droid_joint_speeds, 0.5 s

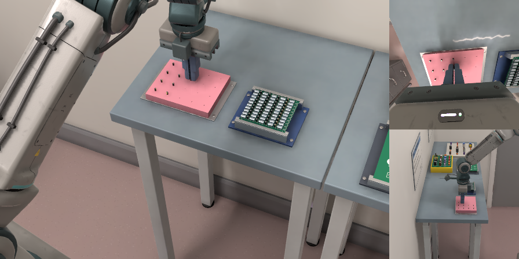R joints 12 48 25 87 -23 50 12, 638 43 834, 0 0 -100, 15 -99 0, 3. Torso joints 474. Camera -48 -481 1651, 52 40 -76, 56 -83 -5

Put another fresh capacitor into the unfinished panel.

[0.01, -0.04, 0.01, -0.01, 0.02, 0.05, -0.02, 1.00, 0.000]
